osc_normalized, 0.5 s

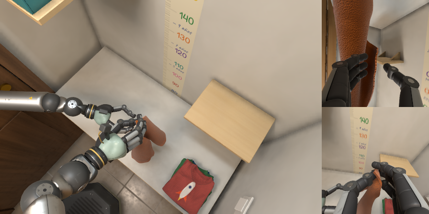R 661 -127 565, 94 -6 -34, 4 -96 29, 0, tips 0 -4 142, 23 1 144, 0 13 147, -23 2 143. L 680 -40 344, 44 -85 -30, 89 46 1, 37, tips 0 28 145, 23 -26 147, 0 -26 147, -23 -26 147. Base. Camera 560 -288 1176, 28 21 -94, 62 -79 1

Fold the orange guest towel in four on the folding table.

[0.001, -0.002, -0.001, 0.000, 0.000, 0.000, 1.00, 0.000, 0.000, 0.000, 0.000, 0.000, 0.000, 0.000, 0.000, 0.000, 0.000, 0.000, 0.000, 0.087, -0.177, -0.079, 0.000, 0.000, 0.000, 0.59, 0.000, -0.016, 0.008, 0.000, 0.031, -0.001, 0.000, 0.025, -0.001, 0.000, 0.024, -0.002, 0.000, 0.000, 0.000]
